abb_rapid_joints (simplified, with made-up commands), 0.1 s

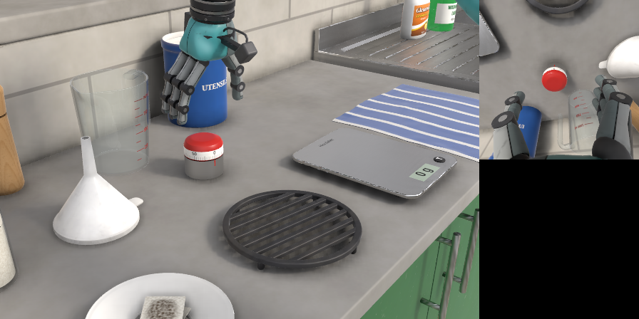R joints 56 53 52 0 67 -92, 393 -555 134, 9 -13 -99, 81 58 0, 100, tips 0 -58 122, 19 57 124, 0 57 124, -19 57 124. Camera 402 214 404, -7 -90 -43, -100 8 -1
MoveAbsJ [56.1,53.2,51.5,-0.2,66.5,-91.6], v10, fine, tool0;
g_MoveTo 100.0;
Set_thumb [0.0,-58.2,121.9];
Set_index [19.3,56.5,123.5];
Set_middle [0.0,56.5,123.5];
Set_ring [-19.3,56.5,123.5];

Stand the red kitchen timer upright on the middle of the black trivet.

MoveAbsJ [56.8,57.0,47.7,-0.3,65.2,-90.1], v200, fine, tool0;
g_MoveTo 100.2;
Set_thumb [0.0,-58.1,121.9];
Set_index [19.3,56.8,123.4];
Set_middle [0.0,56.8,123.4];
Set_ring [-19.3,56.8,123.4];
